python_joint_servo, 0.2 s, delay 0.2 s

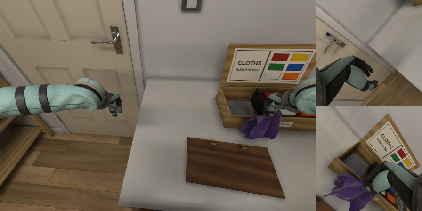R joints 51 79 -44 109 75 -79 75, 542 -357 142, -1 -8 -100, 99 -11 0, 0, tips 11 30 104, 18 40 105, 7 43 106. L joints 76 70 -75 117 69 -76 96, 527 211 123, 0 0 -100, -100 2 0, 22, tips 13 -22 104, 18 -57 105, 3 -56 105. Torso joints 222. Base. Head 5 38. Camera 158 7 565, 68 7 -73, 9 -100 -1
right.servo_j([0.894, 1.377, -0.764, 1.900, 1.316, -1.381, 1.303])
right.gripper.move(0.000)
right.move_thumb(0.011, 0.030, 0.104)
right.move_index(0.018, 0.040, 0.105)
right.move_middle(0.007, 0.043, 0.106)
left.servo_j([1.331, 1.226, -1.308, 2.036, 1.213, -1.319, 1.673])
left.gripper.move(0.022)
left.move_thumb(0.013, -0.022, 0.104)
left.move_index(0.018, -0.057, 0.105)
left.move_middle(0.003, -0.056, 0.105)
torso.move(0.222)
base.move(0.000, 0.000, 0.000)
head.move(0.088, 0.664)

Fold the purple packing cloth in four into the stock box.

right.servo_j([0.956, 1.264, -0.793, 1.771, 1.298, -1.399, 1.228])
right.move_thumb(0.016, 0.057, 0.091)
right.move_index(0.016, 0.025, 0.096)
right.move_middle(0.004, 0.033, 0.099)
